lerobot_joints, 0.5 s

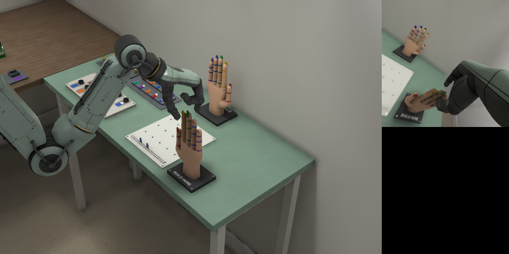R joints -2 16 124 -6 -96 -8, 625 5 240, 12 -16 -98, 99 7 11, 27, tips 19 24 149, 20 87 150, 8 52 89, -13 48 79. Torso joints 650. Base. Camera 159 -1067 1066, 32 73 -60, 91 -41 0
{"j1.pos": -2.0, "j2.pos": 15.7, "j3.pos": 124.1, "j4.pos": -6.2, "j5.pos": -95.7, "j6.pos": -8.0, "grip.pos": 23, "thumb_x.pos": 19.3, "thumb_y.pos": 24.1, "thumb_z.pos": 148.6, "index_x.pos": 19.7, "index_y.pos": 87.4, "index_z.pos": 149.8, "middle_x.pos": 8.2, "middle_y.pos": 52.3, "middle_z.pos": 89.0, "ring_x.pos": -13.4, "ring_y.pos": 48.5, "ring_z.pos": 79.3, "t1.pos": 650.4, "forward.pos": 0.0, "left.pos": 0.0, "turn_left.pos": 0.0}

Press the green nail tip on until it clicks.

{"j1.pos": -2.8, "j2.pos": 16.9, "j3.pos": 122.2, "j4.pos": -8.4, "j5.pos": -99.6, "j6.pos": 1.5, "grip.pos": 23, "thumb_x.pos": 19.2, "thumb_y.pos": 24.3, "thumb_z.pos": 148.6, "index_x.pos": 19.2, "index_y.pos": 87.3, "index_z.pos": 149.9, "middle_x.pos": 8.1, "middle_y.pos": 52.3, "middle_z.pos": 89.1, "ring_x.pos": -13.4, "ring_y.pos": 48.5, "ring_z.pos": 79.0, "t1.pos": 650.4, "forward.pos": 0.2, "left.pos": 0.0, "turn_left.pos": 0.0}
